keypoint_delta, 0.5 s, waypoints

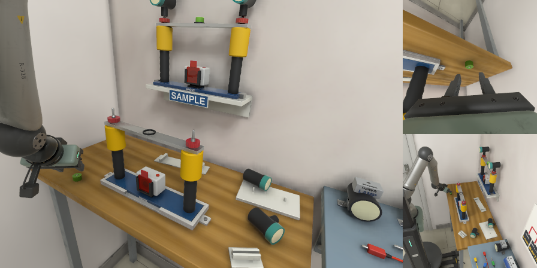R -349 335 499, -11 73 67, -99 0 -16, 42. Base. Camera 394, 3 38 92, 100 -7 0

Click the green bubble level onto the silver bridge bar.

R496537524501501500501501500 B500500500
